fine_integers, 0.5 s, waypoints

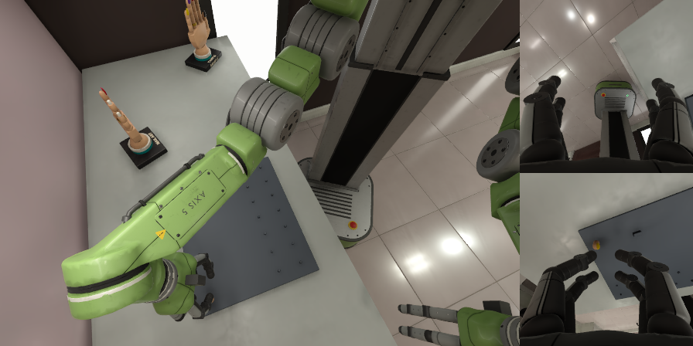R 601 -370 103, -5 17 -98, -96 -28 0, 25, tips 18 -21 146, 18 20 147, -18 21 146, -18 -21 147. L 562 106 101, 0 0 -100, 0 -100 0, 126, tips 18 74 147, 18 -74 147, -18 -74 147, -18 74 147. Base. Camera 602 -239 638, -47 -13 -87, -24 97 -1
60062,-37040,10273,-24180,18215,2157,2542,1813,-2098,14649,1842,2044,14662,-1842,2066,14627,-1842,-2075,14658,56167,10558,10139,-31405,9,7,12610,1842,7400,14657,1842,-7408,14653,-1842,-7408,14653,-1842,7408,14653,0,0,0

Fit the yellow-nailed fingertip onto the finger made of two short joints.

61562,-34531,7383,-24907,17246,2164,2510,1811,-2106,14648,1842,1973,14655,-1842,2003,14620,-1842,-2012,14651,56183,10575,10123,-31406,5,-3,12610,1842,7400,14657,1842,-7409,14653,-1842,-7409,14653,-1842,7408,14653,-30,-1,1
